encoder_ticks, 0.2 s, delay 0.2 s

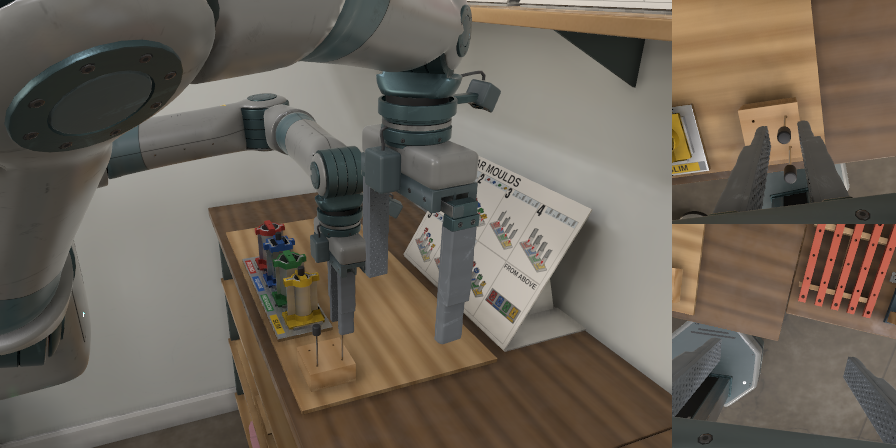R joints -14 132 28 116 -50 79 -142, 455 -362 341, 0 0 -100, 0 -100 0, 128. L joints 93 7 -91 102 93 -89 90, 507 -82 125, 0 0 -100, -9 -100 0, 30. Torso joints 668. Base. Camera 187 -776 638, 38 83 -41, 91 -42 -2
1884,3547,2364,3373,1476,2950,437,128,3112,2125,1016,3205,3107,1034,3072,30,668,0,0,2048

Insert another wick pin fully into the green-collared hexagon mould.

1884,3547,2364,3373,1476,2950,437,128,3111,2124,1016,3204,3106,1034,3071,9,668,0,0,2048
